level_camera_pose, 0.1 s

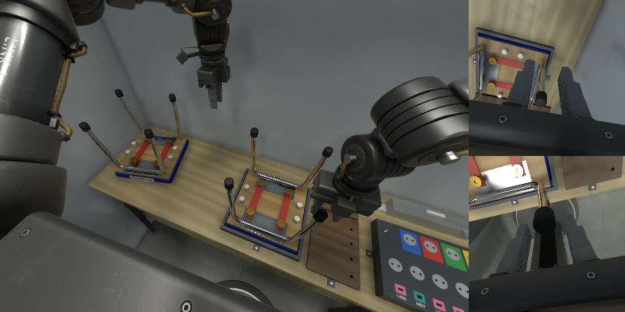R 219 429 187, 0 100 0, 93 0 -38, 40. L -58 345 524, 1 100 0, 34 0 94, 29. Base. Camera 754, 0 76 65, 100 0 0
R555607297500600500593500462040 L486586381501600500534500594029 B500500500

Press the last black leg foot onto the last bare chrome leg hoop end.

R559600293500600500593500462040
